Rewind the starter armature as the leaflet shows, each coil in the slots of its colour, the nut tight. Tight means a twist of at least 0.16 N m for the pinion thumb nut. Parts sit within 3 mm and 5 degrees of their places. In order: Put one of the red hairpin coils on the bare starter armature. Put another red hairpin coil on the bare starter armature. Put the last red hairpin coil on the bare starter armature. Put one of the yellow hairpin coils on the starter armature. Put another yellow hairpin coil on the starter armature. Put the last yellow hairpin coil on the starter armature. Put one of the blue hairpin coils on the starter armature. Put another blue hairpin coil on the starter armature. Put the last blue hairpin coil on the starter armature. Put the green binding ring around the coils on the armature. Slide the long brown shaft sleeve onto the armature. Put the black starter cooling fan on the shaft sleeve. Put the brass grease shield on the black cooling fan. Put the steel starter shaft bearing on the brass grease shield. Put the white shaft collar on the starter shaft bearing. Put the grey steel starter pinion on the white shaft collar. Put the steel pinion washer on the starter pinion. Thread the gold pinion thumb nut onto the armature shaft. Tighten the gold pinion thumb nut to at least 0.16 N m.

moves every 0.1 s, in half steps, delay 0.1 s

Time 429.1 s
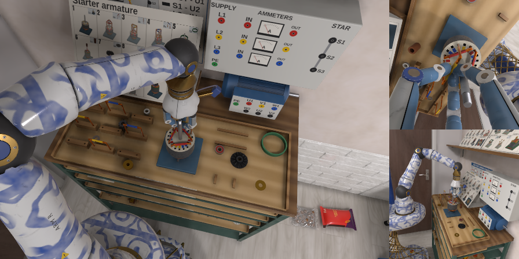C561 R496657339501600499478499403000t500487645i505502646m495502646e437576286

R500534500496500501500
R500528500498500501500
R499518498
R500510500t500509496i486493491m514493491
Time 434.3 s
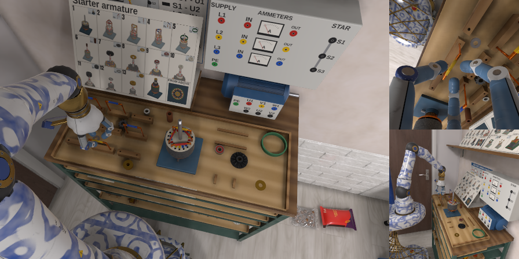C561 R432676338500600500522500598023t500480646i517509646m483510646e439568270

R500510500t500504500m503498500
Rt500504498i494497497m506497497
R502500499t500501500i499499500m501499500
R502500499t500502499i497498499m503498499
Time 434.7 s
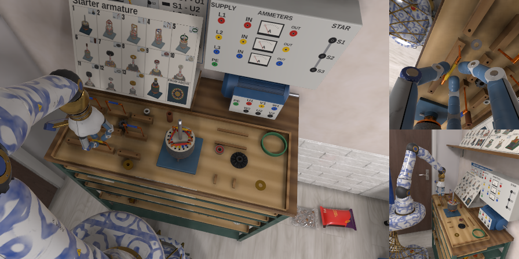C561 R433677338500600500522500598013t500485645i512507645m487507645e438568271

Rt500506498i493496497m507496497
Rt500503501i498499501m502499501
Ri499500502m501500502
Rt500496501i505502502m500500502
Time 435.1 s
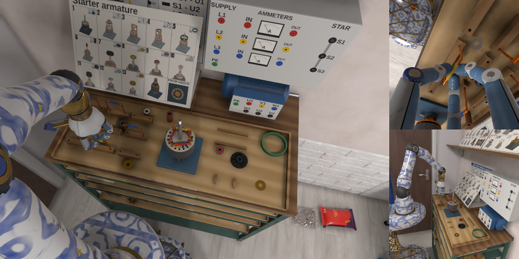C561 R433677338500600500522500598008t500487646i510506646m490506646e438568271

Rm503498501
Rm504498500
Rm504497500
Rm504497500
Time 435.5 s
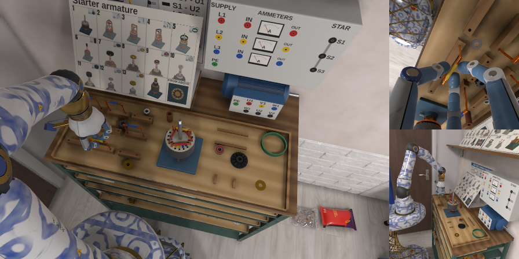C561 R433677338500600500522500598010t500484646i513507646m493504647e438568271

Rt500503499i496498498m504498498
Rt500509496i488494494m510494493
Rt500504500i497498500m502499500
Rt500497501i499500502m497501501
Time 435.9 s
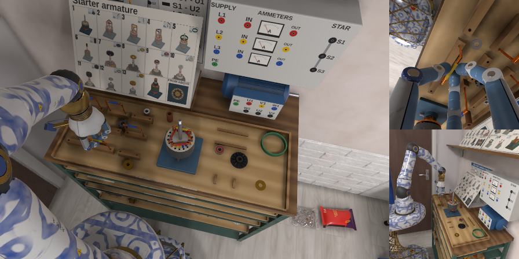C561 R433677338500600500522500598003t500487646i509505645m496503645e438568271

Rt500497501i499500502
Ri497498500
Ri496497500
Ri495497500
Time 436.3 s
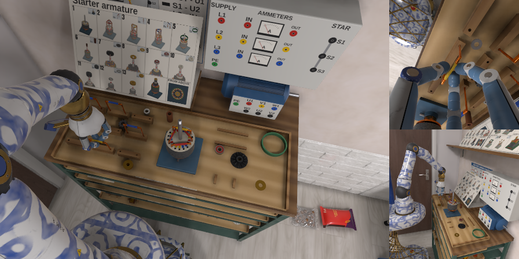C561 R433677338500600500522500598006t500484647i508504647m493504646e438568271

Rt500501500i497498500
Rt500507498i492496495m508496496
Rt500502500i497499499m502499500
Rt500501500i496498498m503499499
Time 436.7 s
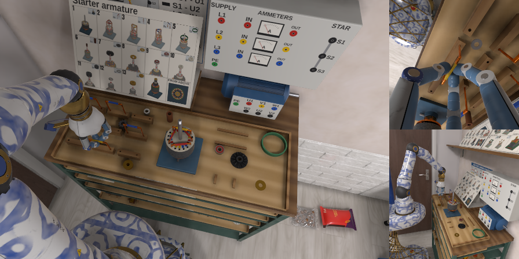C561 R433677338500600500522500598003t500486646i506503647m493503646e438568271

Rt500507496i488494493m510495494
Rt500513493i482490487m516491488
Rt500514492i480489485m519490486
R500498500t500513493m518491487
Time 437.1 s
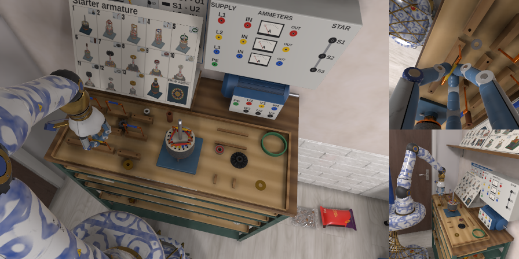C561 R433677338500600500522500598000t500487645i505502646m494502645e438568271

R500494500
R500490500
R500484500
R500482500
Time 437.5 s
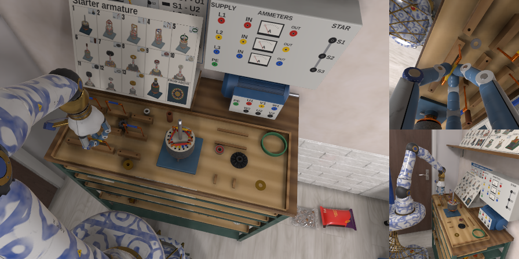C561 R433675338500600500522500598000t500487645i505502646m494502645e438568270

R500486500
hold
hold
hold
R499478498
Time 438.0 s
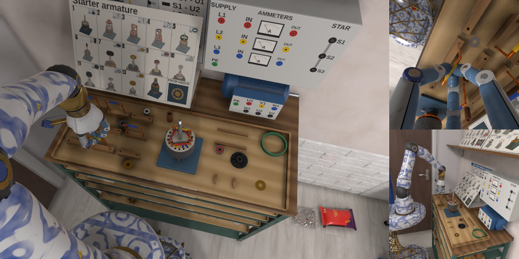C561 R433673338500600500522500598000t500487645i505502646m494502645e439567269

R502452499
R512426499500506500500
R528414497498516501500
R564422491498534501500
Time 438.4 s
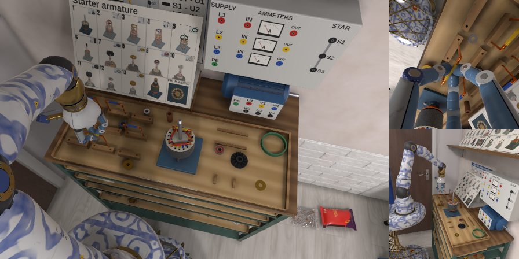C561 R434662337500600500525500597000t500487645i505502646m494502645e444565263

R598438488498552501500
R621458486499566502500
R625470487497572503500
R627478489496574501500
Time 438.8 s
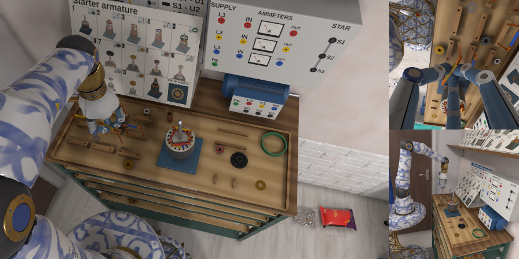C561 R455651335497600500560502580000t500487645i505502646m494502645e453562257

R628484491496574499500
R621490495496564499500
R610494500498550499500
R584500504498534499500e492510539
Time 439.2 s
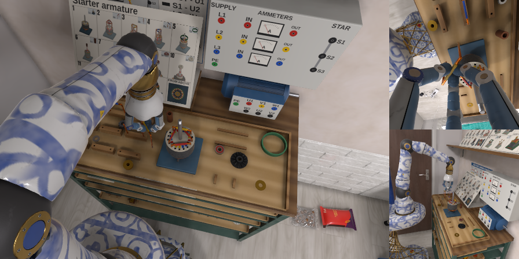C561 R480647333496600499591504542000t500487645i505502646m494502645e455563261

R555502506499520498500e491510536
R527502507
R509500502500502500500
hold
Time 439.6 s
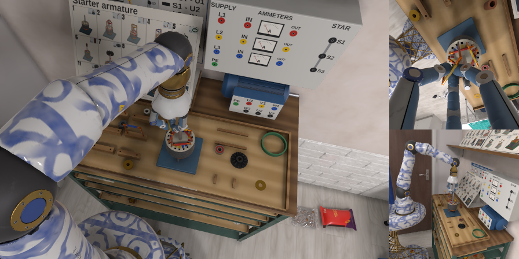C561 R490648333496600499595504530000t500487645i505502646m494502645e453565266

R500500500
R500500500501500498500
R502504499503500495500
R504508501502500493500
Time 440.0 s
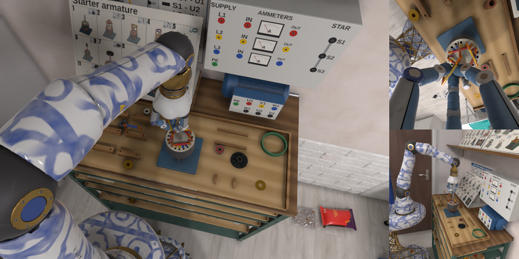C561 R491648333497600499595503530000t500487645i505502646m494502645e454564265

R504508501502500493500
R504510501503500495500
R502510499
R500510500
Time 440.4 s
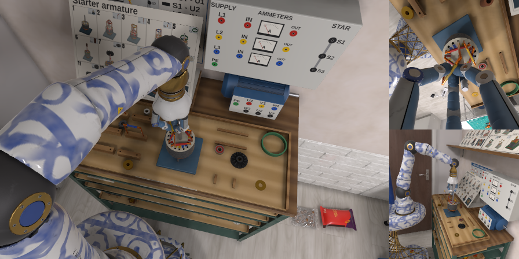C561 R491650334500600501595499530000t500487645i505502646m494502645e453564265

R500510500
R500510500
R500508500
R500506500
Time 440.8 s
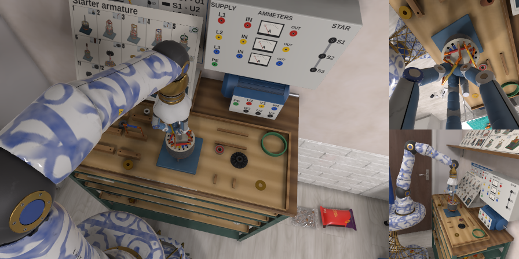C561 R491652334500600501595499530000t500487645i505502646m494502645e453564266

hold
hold
R500512500
R500528500500502500500
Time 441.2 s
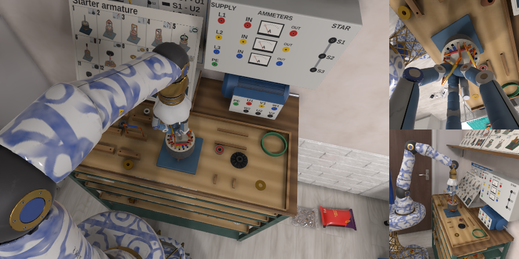C561 R491653334500600501595499530000t500487645i505502646m494502645e453565266

R500536500501502498500
R500536500502500493500
R499532498
R500528500
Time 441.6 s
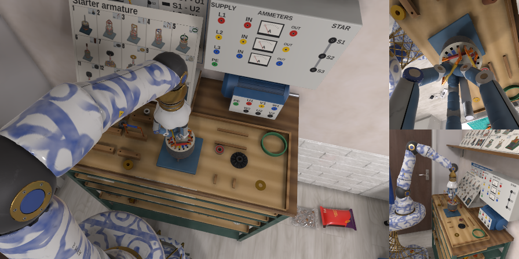C561 R491661334503600501595496530000t500487645i505502646m494502645e452565268

R500518500
R500510500t500510495i485492490m514493491
Rt500503498i495497497m505498497
Rt500499500i501500500m499500500
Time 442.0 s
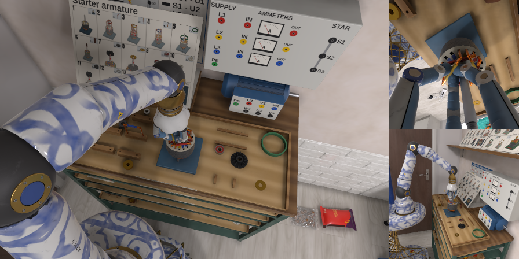C561 R491664334503600502595496530000t500487645i505502646m494502646e452566270

Rt500498500i501500500m499500500
Rt500498500i501500499m499500499
Rt500497500i502500499m498500499
Rt500496501i503501500m497501500
Rt500495501i503501500
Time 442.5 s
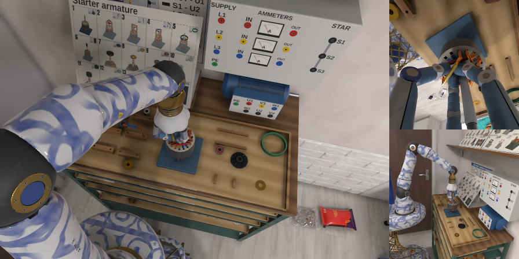C561 R492664334503600502595496530006t500485644i507504646m492504645e452566270

Rt500495501i502501500m498501500
hold
Rt500496501
hold
